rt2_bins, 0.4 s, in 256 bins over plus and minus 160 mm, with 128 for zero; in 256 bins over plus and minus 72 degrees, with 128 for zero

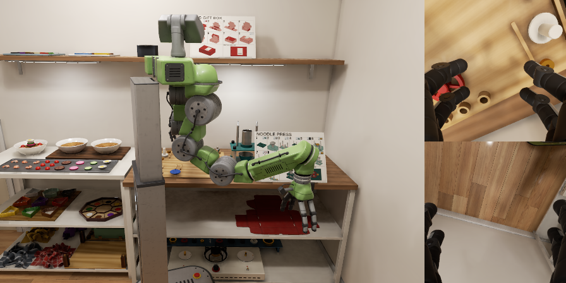R 379 -422 926, 0 0 -100, 0 100 0, 126, tips 18 -74 147, 18 74 147, -18 74 147, -18 -74 147. L 166 684 913, 0 -1 -100, -60 80 0, 63, tips 18 40 146, 18 -39 146, -18 -39 146, -18 39 147. Base. Camera -232 -1230 1522, 30 90 -30, 95 -32 1

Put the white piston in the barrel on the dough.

0 128 128 128 128 128 128 0 128 128 128 128 128 128 128 128 128 128 128 128 81 155 109 127 128 103 127 128 128 128 128 128 128 128 128 128 128 128 128 128 128 128
